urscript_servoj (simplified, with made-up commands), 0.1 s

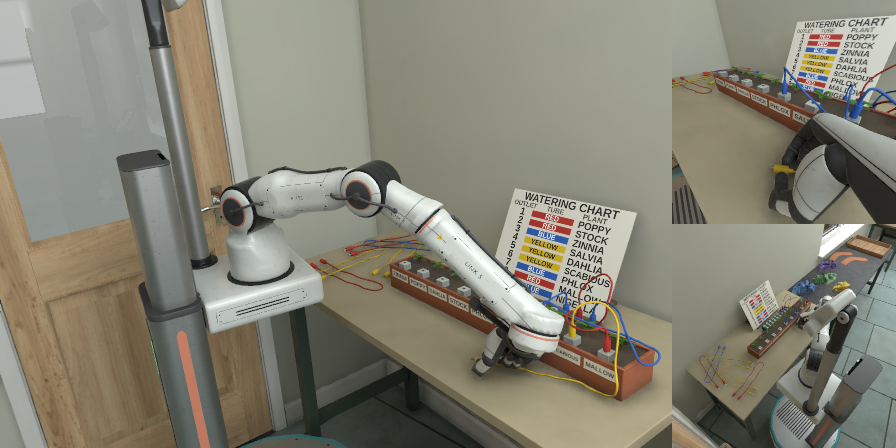R joints 59 73 59 -112 -100 116, 444 -386 798, -28 47 -84, 86 51 0, 5, tips 26 46 154, 25 84 156, 9 61 105, -14 57 94, -30 55 85. Torso joints 589. Base. Camera -261 -1296 1558, 36 87 -33, 90 -41 -10
servoj([1.0346, 1.2665, 1.0228, -1.9496, -1.7516, 2.0213])
rq_move(246)
set_thumb([0.026, 0.046, 0.154])
set_index([0.025, 0.084, 0.156])
set_middle([0.009, 0.061, 0.105])
set_ring([-0.014, 0.057, 0.094])
set_little([-0.030, 0.055, 0.085])
set_torso([0.589])
set_base([0.000, 0.000, 0.0000])

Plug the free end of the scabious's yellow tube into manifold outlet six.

servoj([1.0341, 1.2710, 1.0220, -1.9480, -1.7521, 2.0189])
rq_move(255)
set_thumb([0.024, 0.050, 0.154])
set_index([0.025, 0.080, 0.156])
set_middle([0.009, 0.062, 0.105])
set_little([-0.030, 0.056, 0.085])
set_base([0.000, 0.000, 0.0004])
